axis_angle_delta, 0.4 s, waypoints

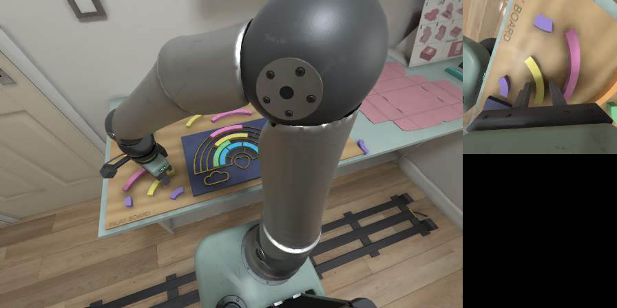R 318 256 829, 0 0 -100, 82 57 0, 38. Base. Head -17 55. Camera 1 129 1333, 55 -17 -82, -30 -96 0

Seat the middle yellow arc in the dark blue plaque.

position: 0.0 0.0 0.0; gripper: 0.0
base: 0.0 0.0 0.0
head: -0.1 0.0
